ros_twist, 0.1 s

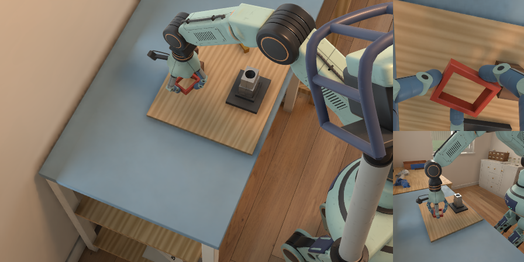R 579 133 862, 0 0 -100, 8 -100 0, 52, tips 0 -30 145, 32 17 146, -31 15 146. Base. Camera -162 729 2392, 35 -30 -89, -68 -74 -2

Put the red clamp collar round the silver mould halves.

twist: {linear: {x: -0.138, y: -0.153, z: 0.113}, angular: {x: 0.03, y: 0.02, z: 0.41}}
gripper: {position: 0.037}
thumb: {thumb_x: 0.000, thumb_y: 0.000, thumb_z: 0.000}
index: {index_x: 0.000, index_y: 0.000, index_z: 0.000}
middle: {middle_x: 0.000, middle_y: 0.000, middle_z: 0.000}
cmd_vel: {linear: {x: 0.000, y: 0.000}, angular: {z: 0.00}}
